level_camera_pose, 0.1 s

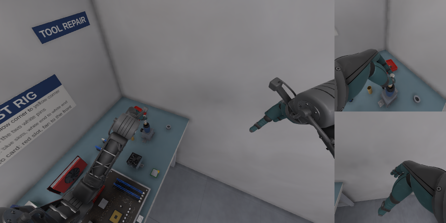R 315 365 283, -24 96 16, 78 9 61, 96, tips 15 -12 123, 21 106 124, 4 106 125, -13 107 122. L -119 539 446, 44 80 42, 69 -1 -72, 2, tips 15 -35 125, 16 -60 126, 7 -45 65, -10 -42 58. Base. Camera 1527, 0 75 67, 100 0 0
R579591321476596516578509561096t500500500i500500500m500500500r500500500 L470635362544580542569499428002t500500500i500500500m500500500r500500500 B500500500

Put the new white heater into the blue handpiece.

L471636361545579542569499428000t501491498i501508498r500501501
